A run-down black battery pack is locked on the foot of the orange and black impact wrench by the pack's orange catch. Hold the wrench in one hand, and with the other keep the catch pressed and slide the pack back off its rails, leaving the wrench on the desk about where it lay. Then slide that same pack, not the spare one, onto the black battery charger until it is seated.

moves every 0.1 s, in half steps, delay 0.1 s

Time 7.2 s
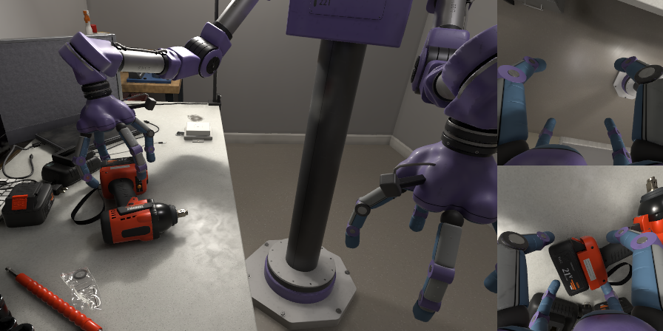C528 R425598432523597491436508424132t500426679i576500679m500577679r424500679 L565578342500600500408500539167t500594679i592500679m500408679r408500679

Rt500504500i488500500m500500501r512500500 Lt500493500i489500500m500511500r511500500
Rt500496500i488500500m501501501r512500500 Lt500492500i489500500m500511500r511500500
Ri488500500r512500500 Lt500492500i489500500m500511500r511500500
Ri488500500r512500500 Lt500492500i489500500m500511500r511500500
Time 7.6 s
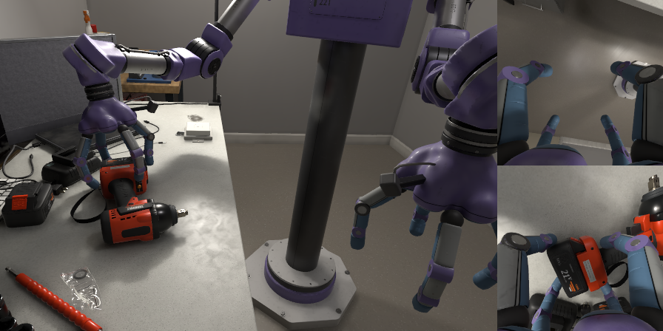C528 R425599431521597489436505424129t500428679i562500679m499577678r438500679 L565578342500600500408500539145t500586679i579500679m500421679r421500679

Rt500501500i497500500m500498501r501500500 Lt500491500i495500500m500505500r505500500
Rt500511499i490500497m499483500r512500497 Lt500491500i496500500m500504500r504500500
Rt500523496i473500491m499464496r529501491 Lt500491500i498500500m500502500r502500500
Rt500535492i456500482m499445488r546501482 Lt500499500i493500500m500507500r507500500
